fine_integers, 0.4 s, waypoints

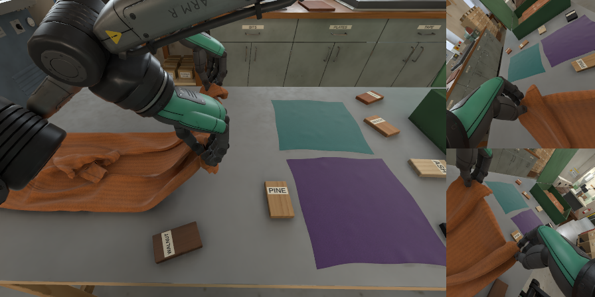R 414 33 991, 0 0 -100, 40 -92 0, 0, tips 17 44 123, 21 61 125, 3 47 125, -13 49 122, -28 51 109. L 641 27 992, 0 1 -100, -31 95 1, 2, tips 14 -39 125, 21 -57 125, 4 -55 126, -13 -50 122, -28 -51 110. Base. Head 0 35. Camera 167 -4 1246, 70 0 -71, 0 -100 0
41422,3340,99104,-30727,-6331,24,0,1746,4376,12306,2073,6088,12514,300,4746,12534,-1272,4869,12191,-2804,5070,10920,64133,2712,99227,4881,-31015,-133,235,1441,-3871,12518,2109,-5720,12536,441,-5491,12633,-1301,-5035,12195,-2808,-5148,10955,0,0,0,-6,6116

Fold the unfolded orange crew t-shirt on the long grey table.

41454,3562,99169,-30802,-6346,54,0,1712,5875,11634,2087,5201,12156,435,4124,12186,-1272,4862,12191,-2798,5066,10920,64150,3005,99256,4876,-31001,-11,0,1745,-6253,11568,2075,-4632,12158,472,-4658,12264,-1263,-4960,12112,-2800,-5144,10955,-2,5839,20,-7,6091
